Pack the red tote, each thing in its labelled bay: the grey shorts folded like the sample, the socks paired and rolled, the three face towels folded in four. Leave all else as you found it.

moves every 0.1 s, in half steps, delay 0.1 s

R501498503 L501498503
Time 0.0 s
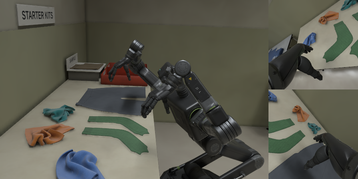C517 R481594610500600500404500471096t515488623i521606624m504606625r487607622l472604602e507587685 L526601497500600500596500529096t515512623i521394624m504394625r487393622l472396602e596608474

R503494503 L503492503
R505484504499500502500e497494497 L505484504499500502500e494494500
R508470502e499484496 L507470504e491484501
R510458503e503470497 L507458504e495472503
R507452504e507460498 L507450504e497460503
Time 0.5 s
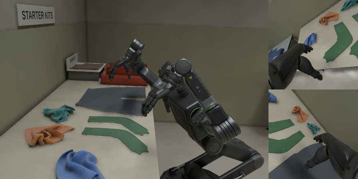C517 R481592610499600500404499471096t515488623i521606624m504606625r487607622l472604602e507586684 L526599497499600500596501529096t515512623i521394624m504394625r487393622l472396602e596606474

R505444504499500502500e511450499 L505442504499500502500e500450506
R503436503e515444499 L503436503e501444509
R503436503e516444497 L502438501e501444509
R499440502e516446497 L501440503e503444509
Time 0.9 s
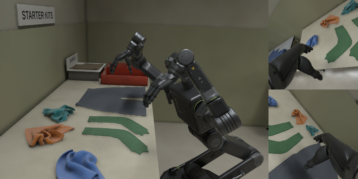C517 R482581610498600500404498470096t515488623i521606624m504606625r487607622l472604602e509576684 L528588498498600500596502529096t515512623i521394624m504394625r487393622l472396602e596597475

R499448502e515448499 L499446502e506446508
R499452502e516448501 L501448503e508448509
R501454503e516450503 L501452503e508452507
R501448503e517448499 L501448503e508448509
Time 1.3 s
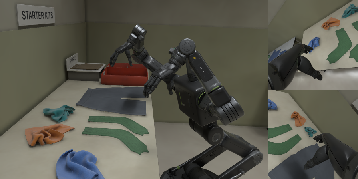C517 R482571610498600500404498471096t515488623i521606624m504606625r487607622l472604602e512566684 L528578498499600500596501529096t515512623i521394624m504394625r487393622l472396602e597587477

R501452503e515454501 L499454502e508452509
R499456502e513456500 L499456502e506454508
R499456502e513454500 L499456502e506454508
R501450503e515448499 L501450503e506450508
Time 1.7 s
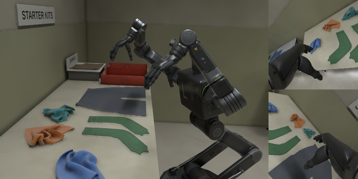C517 R482562610498600500404498471096t515488623i521606624m504606625r487607622l472604602e515557684 L528569498499600500596501529096t515512623i521394624m504394625r487393622l472396602e598578478

R501450503e515448499 L501448503e503450509
R501452503e515450499 L501450503e503450509
R499456502500500500500e513454498 L499454502e501454509
R499460502e511458497 L499458502e502458507
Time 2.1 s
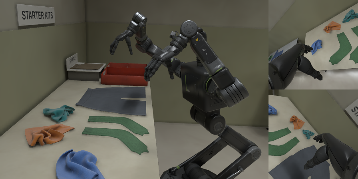C517 R482553610498600500404498471096t515488623i521606624m504606625r487607622l472604602e518547684 L527560498498600500596502529096t515512623i521394624m504394625r487393622l472396602e599568480

R499458502e509458497 L499456502500500500500e499460508
R499454502e512454495 L499454502e499456508
R499456502e509456497 L499456502e498460508
R499456502500500500500e509454497 L499456502e498458508
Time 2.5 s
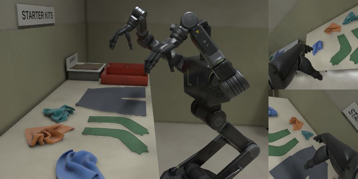C517 R482545610499600500404499471096t515488623i521606624m504606625r487607622l472604602e521539683 L527552497499600500596501529096t515512623i521394624m504394625r487393622l472396602e600560481

R499454502e509452497 L499454502e497456510
R499452502501500498500e510450495 L499452502501500498500e495456509
R499458502e508456496 L499456502e495460509
R499466502e506460500 L499464502e496466507
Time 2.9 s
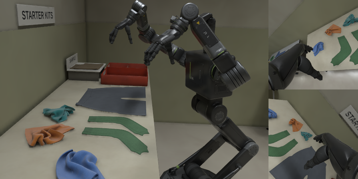C517 R481537610499600500404499471096t515488623i521606624m504606625r487607622l472604602e522530683 L527544497499600500596501529096t515512623i521394624m504394625r487393622l472396602e599552483

R497476501e504470501 L499474502e496478505
R499486504 L499486502e491494503
R499494504
hold
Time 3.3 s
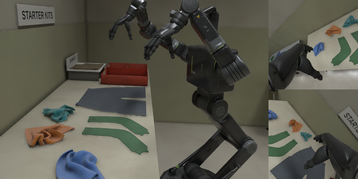C517 R481532610500600500404500470096t515488623i521606624m504606625r487607622l472604602e523523683 L526539497500600501596500529096t515512623i521394624m504394625r487393622l472396602e598548484

hold
L503494503
hold
hold
